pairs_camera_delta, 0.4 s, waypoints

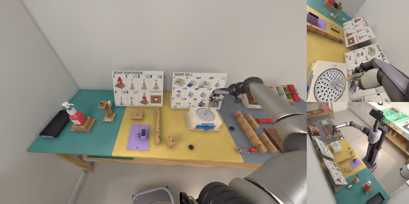R 376 -3 637, 0 70 72, -66 -54 52, 2, tips 13 32 105, 20 50 106, 6 44 105, -9 36 47. Base. Head -12 46. Camera 682, 0 -70 -72

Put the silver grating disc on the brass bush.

position x=+0 y=+2 z=+1 rotation rx=+0.0 ry=+0.2 rz=+0.2 grip=-2 thumb thumb_x=+1 thumb_y=+8 thumb_z=-2 index index_x=-2 index_y=-7 index_z=-2 middle middle_x=+0 middle_y=-1 middle_z=+0 ring ring_x=+0 ring_y=+0 ring_z=+0 | base forward=+0 left=+0 turn_left=+0.0
